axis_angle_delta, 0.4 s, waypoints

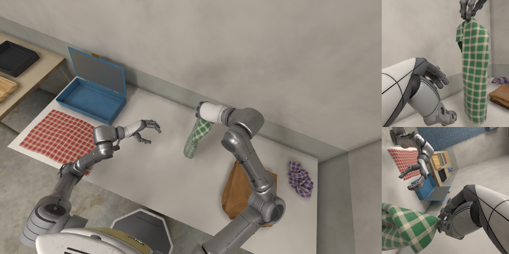R 648 -101 1358, 55 17 -82, -14 98 10, 0, tips 18 46 133, 26 60 136, 7 59 135, -11 54 132. L 562 95 1127, 19 -69 -70, -82 28 -50, 59, tips 12 -14 134, 25 -89 135, 7 -89 135, -12 -89 131. Base. Camera 222 -115 1982, 48 6 -87, 35 -93 14

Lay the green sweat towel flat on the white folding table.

right position: 0.0 0.0 -1.1; rotation: 0.01 0.01 1.00 5.2; thumb: 0.1 1.4 -0.5; index: -0.3 -1.1 -0.5; middle: 0.0 -0.6 -0.2; ring: 0.0 0.0 0.0
left position: 1.7 -0.9 1.4; rotation: -0.60 0.71 0.37 9.6; gripper: 5.9; thumb: 0.0 0.0 0.0; index: 0.0 0.0 0.0; middle: 0.0 0.0 0.0; ring: 0.0 0.1 0.0
base: 0.0 0.0 0.0
